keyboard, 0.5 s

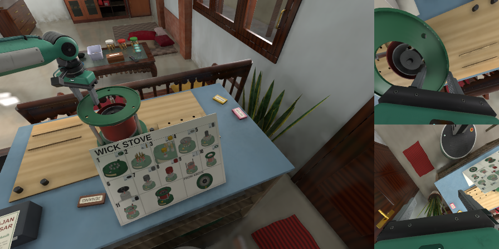R 426 134 255, 0 100 0, -100 0 0, 110. L -383 421 519, -3 100 1, -99 -3 17, 52. Base. Head 0 47. Camera 677, 0 73 68, 100 0 0

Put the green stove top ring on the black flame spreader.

L> f3 l1 x10
